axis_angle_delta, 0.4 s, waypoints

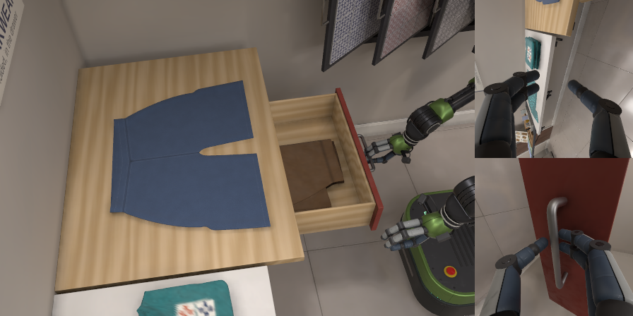R 466 -141 58, 87 1 -49, 49 1 87, 15, tips 0 -17 145, 12 15 146, -12 14 147. L 578 319 318, 87 5 -49, -49 -8 -87, 44, tips 0 31 146, 12 -30 147, -12 -30 147. Base. Camera 979 869 1453, -3 -61 -79, -99 11 -5

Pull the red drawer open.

right position: 0.0 0.0 0.0; gripper: 0.2; thumb: 0.0 0.6 0.0; index: 0.0 -0.8 0.0; middle: 0.0 -0.8 0.0
left position: 0.0 0.0 0.0; rotation: 0.73 -0.68 0.01 0.1; thumb: 0.0 0.0 0.0; index: 0.0 0.0 0.0; middle: 0.0 0.0 0.0
base: 0.0 0.0 0.0
